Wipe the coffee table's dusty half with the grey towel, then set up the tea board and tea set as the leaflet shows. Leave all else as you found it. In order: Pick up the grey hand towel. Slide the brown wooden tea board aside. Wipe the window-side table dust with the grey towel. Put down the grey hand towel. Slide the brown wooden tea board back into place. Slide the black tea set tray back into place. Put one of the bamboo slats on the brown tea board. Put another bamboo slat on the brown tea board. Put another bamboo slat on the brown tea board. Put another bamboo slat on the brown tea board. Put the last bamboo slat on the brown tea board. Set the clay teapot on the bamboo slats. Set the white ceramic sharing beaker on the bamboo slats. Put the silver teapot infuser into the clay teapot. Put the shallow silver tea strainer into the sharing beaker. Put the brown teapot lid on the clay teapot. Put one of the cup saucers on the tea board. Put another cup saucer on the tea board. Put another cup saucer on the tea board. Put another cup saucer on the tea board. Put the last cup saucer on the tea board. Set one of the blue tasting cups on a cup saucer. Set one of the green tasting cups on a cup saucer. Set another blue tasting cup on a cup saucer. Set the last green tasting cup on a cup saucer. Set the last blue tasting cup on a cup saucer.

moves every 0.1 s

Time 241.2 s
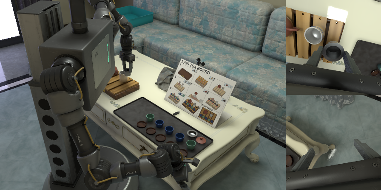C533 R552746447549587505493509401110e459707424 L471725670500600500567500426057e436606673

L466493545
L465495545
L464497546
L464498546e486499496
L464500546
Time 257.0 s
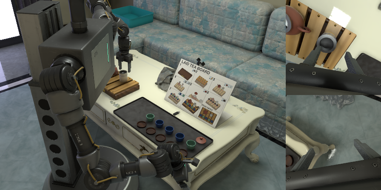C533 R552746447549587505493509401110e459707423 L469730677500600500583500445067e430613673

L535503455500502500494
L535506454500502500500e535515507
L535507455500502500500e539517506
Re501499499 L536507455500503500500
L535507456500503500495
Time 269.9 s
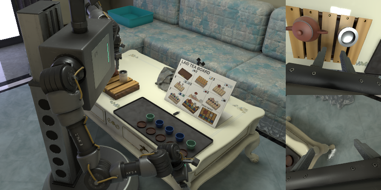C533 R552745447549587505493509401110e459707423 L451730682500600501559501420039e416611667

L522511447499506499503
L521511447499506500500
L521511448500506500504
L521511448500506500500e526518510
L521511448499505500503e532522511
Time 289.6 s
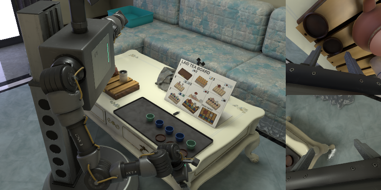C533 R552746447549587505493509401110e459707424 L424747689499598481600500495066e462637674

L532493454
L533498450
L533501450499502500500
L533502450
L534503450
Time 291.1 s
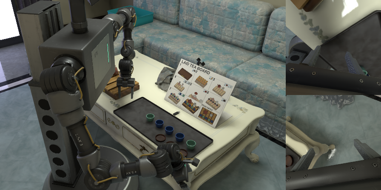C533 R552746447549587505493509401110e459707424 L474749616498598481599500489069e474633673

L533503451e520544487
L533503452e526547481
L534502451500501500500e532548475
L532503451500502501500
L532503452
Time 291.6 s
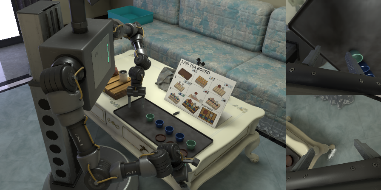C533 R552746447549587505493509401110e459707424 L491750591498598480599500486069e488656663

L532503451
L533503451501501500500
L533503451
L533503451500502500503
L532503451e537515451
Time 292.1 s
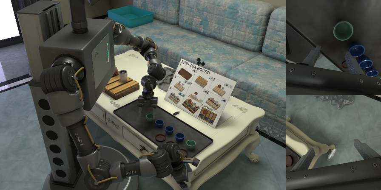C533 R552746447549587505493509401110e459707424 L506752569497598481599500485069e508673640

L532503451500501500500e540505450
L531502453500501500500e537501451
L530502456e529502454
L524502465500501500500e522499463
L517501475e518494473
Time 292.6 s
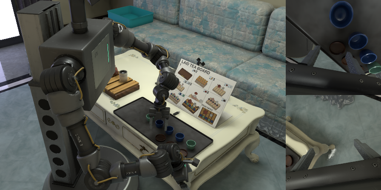C533 R552746447549587505493509401110e459707424 L522753544496598480598500482072e524675617

L509500487e511494485
hold
L500500499
hold
hold
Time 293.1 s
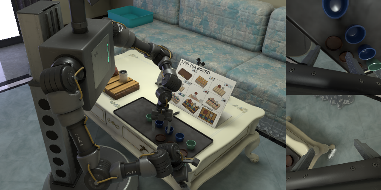C533 R552746447549587505493509401110e459707424 L525753540496598480598500482072e527673614

L499507500
L499514500
L499521500
L499522500
L500520500
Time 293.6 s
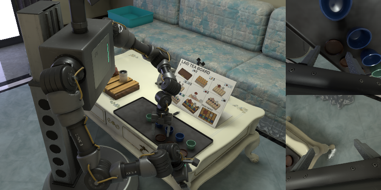C533 R552746447549587505493509401110e459707424 L524760540496598480598500482072e525677613

L500516501
L500509500
L499504500500500500483
hold
L500501500
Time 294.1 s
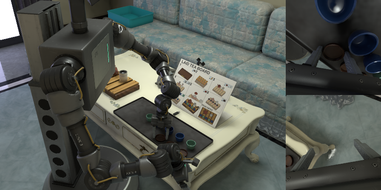C533 R552746447549587505493509401110e459707424 L524765540496598480598500482058e523679613

L500500500
hold
hold
L499488501
L497476504
L491468515
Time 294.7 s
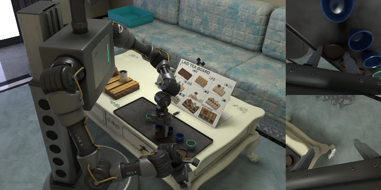C533 R552746447549587505493509401110e459707424 L523759541496598480598500482058e524677614

L482469529
L474478540500499500500
L470488546
L467495550
L467497550500499501500
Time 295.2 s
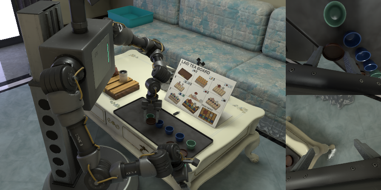C533 R552746447549587505493509401110e459707424 L510751563497598480599500483058e516670634

L468498549500498500500
L468498549500498500500e462477548
L468498549
L468498549500499500500
L468498549500498500500
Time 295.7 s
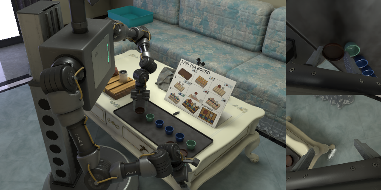C533 R552746447549587505493509401110e459707424 L493750587497598481599500486058e497659657

L468498550
L468497549
L468497549500499500500
L468498549500498500500
L468498550
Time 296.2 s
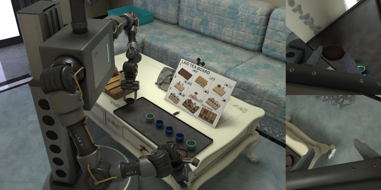C533 R552746447549587505493509401110e459707424 L477749612498598481599500489058e478638672

L468498550499499500500
L468498549499499500500
L468498549500498500500
L468498549
L468498550
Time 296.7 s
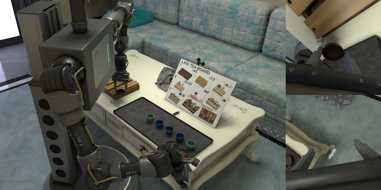C533 R552746447549587505493509401110e459707424 L461748637498598480600500491058e472622674

L469498549500499500500
L468498549500498500500
L468498549
L468498548500498500500
L468499549
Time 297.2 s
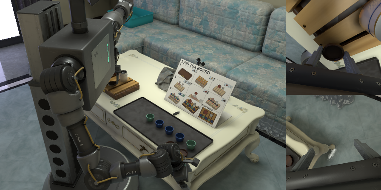C533 R552746447549587505493509401110e459707424 L445747662498598480600500493058e470620674

L470502547
L471505544501499500500
L478509532
L485512521
L494514510
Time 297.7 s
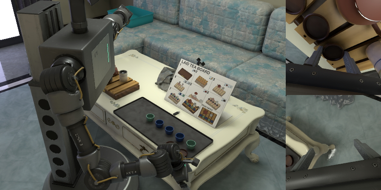C533 R552746447549587505493509401110e459707424 L434751679499598480600500494058e468631674

L498513504
L500508500
L500503500
hold
hold
L500500500500500500508
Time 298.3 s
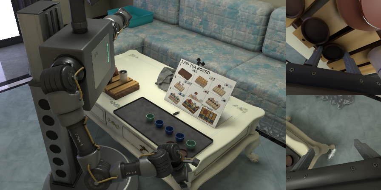C533 R552746447549587505493509401110e459707424 L434753679499598481600500495058e467635674

hold
L500499500
L500497499
L501488498
L504480495
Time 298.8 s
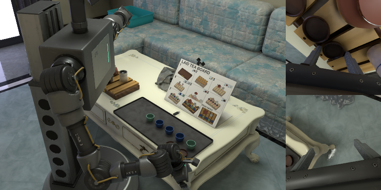C533 R552746447549587505493509401110e459707424 L434750679499598481600500495066e467633674

L514479481
L525485463
L531493453499501500500
L534498450499502500500
L534501450
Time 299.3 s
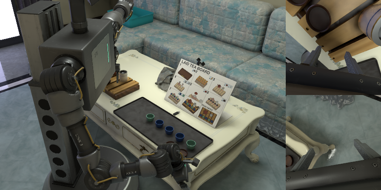C533 R552746447549587505493509401110e459707424 L447745659499598480600500493066e470619674

L534502450500501500500
L533502450500501500500
L534503450
L533503451499501500500
L533503450499502500503
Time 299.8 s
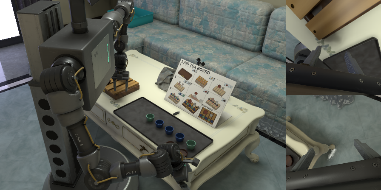C533 R552746447549587505493509401110e459707424 L464747635498598480600500491066e472620674

L533503450
L534503450500501500500
L534503451500501500500
L534503450500501500500
L534503450500501500500e524544486
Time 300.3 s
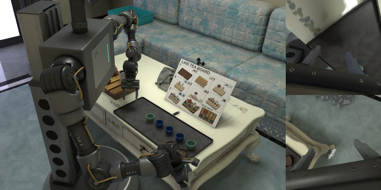C533 R552746447549587505493509401110e459707424 L481748609498598480599500489069e476636672

L534503450500501500500
L534503450500502500500
L532503451
L533503451
L533503451501501500500
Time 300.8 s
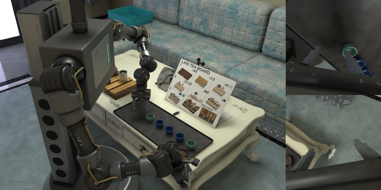C533 R552746447549587505493509401110e459707424 L498750584498598480599500487069e494658659

L533503450501502500500
L533502450
L533502451
L533503451500501500500e538514450
L533503451500502500500
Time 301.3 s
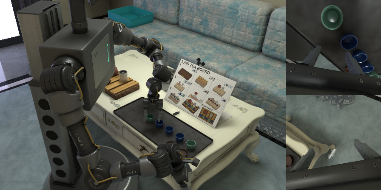C533 R552746447549587505493509401110e459707424 L515751559497598480599500485069e515670636

L533503450500502500503
L533502450
L533502451500501500500
L532502453
L531502454500501500500
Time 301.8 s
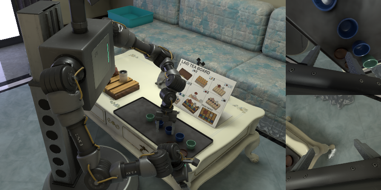C533 R552746447549587505493509401110e459707424 L532753535496598480598500483072e528674610

L525502463
L518501473
L509500486500500499500
hold
hold
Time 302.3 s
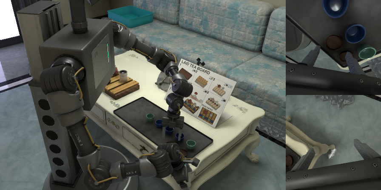C533 R552746447549587505493509401110e459707424 L538753525496598481598500482072e532674597

hold
hold
L500508500
L500515499
L499521499
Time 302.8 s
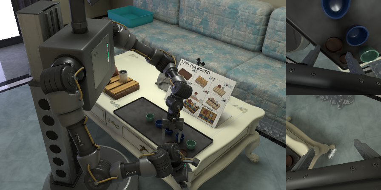C533 R552746447549587505493509401110e459707424 L538757525496598481598500482072e531675597

L500522499
L499521500
L499516500
L500509500
L500503501500500500483
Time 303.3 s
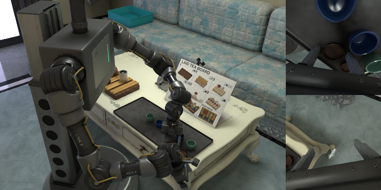C533 R552746447549587505493509401110e459707424 L538765525496598481598500482072e529679596

L500500500
L500500500
hold
hold
L500499500
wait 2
L500500500
hold
L500494501
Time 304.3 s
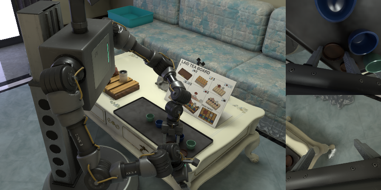C533 R552746447549587505493509401110e459707424 L538765525496598481598500482058e529679596

L499482502
L494471510
L485467522e505482527
L477473535e504477538
L471483545e496482546
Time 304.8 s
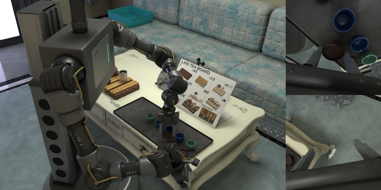C533 R552746447549587505493509401110e459707423 L531752535497598481598499482058e531672606

L468493549e486491550
L466497550e479495551
L466498550e476493550
L466498551
L468498550
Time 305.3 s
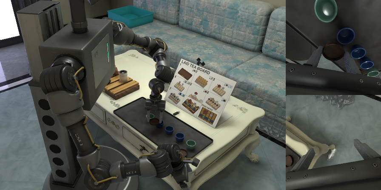C533 R552746447549587505493509401110e459707423 L515750560497598481598500482058e520668631

L467498550e462490550
L467498551
L467498551
L468498550
L468498549
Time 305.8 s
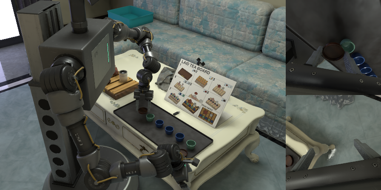C533 R552746447549587505493509401110e459707423 L498749586496598481598500482058e500659655

L467498550
L467498550
L467498550
L468497550
L468497550
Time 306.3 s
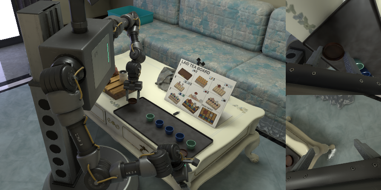C533 R552746447549587505493509401110e459707423 L483748608496598481598500482058e480639671

L467498551
L467498550
L467498550
L468498549
L468498549
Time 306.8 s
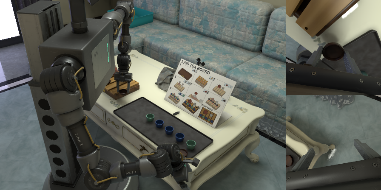C533 R552746447549587505493509401110e459707423 L465747636496598481598500482058e472622674

L467498551
L467499550
L467500550
L469503547
L473506540
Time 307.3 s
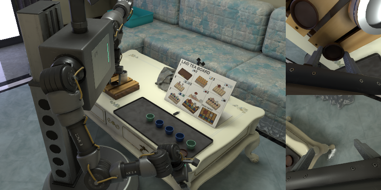C533 R552746447549587505493509401110e459707423 L449747661496598480598500482058e470618674

L481511527
L490513516
L496514507
L500510501
L500506499
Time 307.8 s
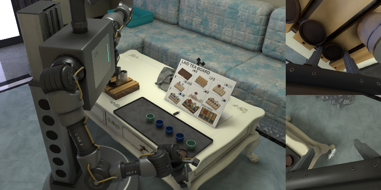C533 R552746447549587505493509401110e459707423 L445753667496598480598500482058e470626674

hold
L500500500
hold
L500500500500500500508
L500499500
hold
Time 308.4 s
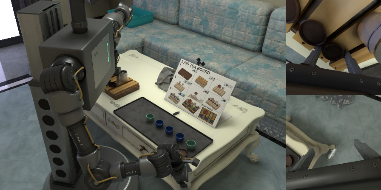C533 R552746447549587505493509401110e459707423 L445753667496598481598500482066e470626674

L500498500
L500497500
L501488498
L504480494
L514479480
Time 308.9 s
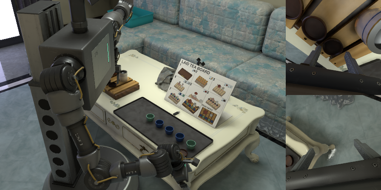C533 R552746447549587505493509401110e459707423 L446748665496598481598500482066e470621674

L525486463e497477500
L532494452e497487500
L534499450
L534501450
L534502450
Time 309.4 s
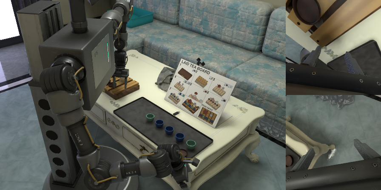C533 R552746447549587505493509401110e459707423 L462745641496598481598500482066e470617674

L534503450
L534503449
L534503450
L534503449500500500503
L535503449
